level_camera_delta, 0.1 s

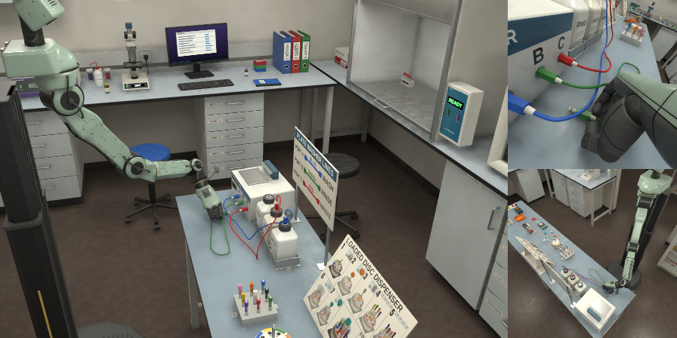R -150 1211 1841, 28 96 10, 35 0 -94, 5, tips 22 39 128, 24 74 130, 8 53 90, -13 48 80. Base. Camera 1208, 0 46 89, 100 -1 0

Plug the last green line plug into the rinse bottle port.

R500502500500500500499t500499501i500499500m500500500r500500500 B500500500
